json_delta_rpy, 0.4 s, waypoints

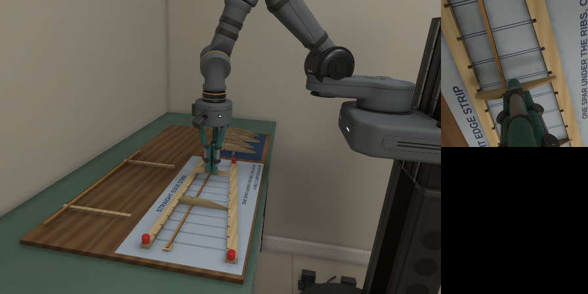R 510 114 853, 0 -1 -100, -87 -50 1, 7. Base. Camera 331 941 1224, 18 -92 -34, -98 -20 4

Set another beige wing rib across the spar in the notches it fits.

{"arm": {"position": {"x": 0.9, "y": 0.1, "z": -6.4}, "rotation": {"roll": 0.3, "pitch": -0.5, "yaw": 0.2}, "grip": 0.04}, "base": {"forward": 0.0, "left": -0.7, "turn_left": 0.0}}
